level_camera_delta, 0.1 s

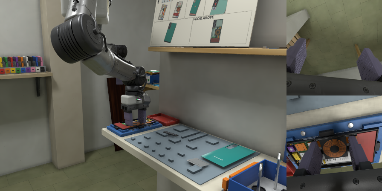R -27 281 861, 4 100 -7, -80 -1 -60, 50. L -138 199 1356, 0 100 0, -11 0 99, 94. Base. Camera 314, 0 21 98, 100 -1 0

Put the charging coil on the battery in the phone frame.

R500492500500500500508 L500500500 B500500500
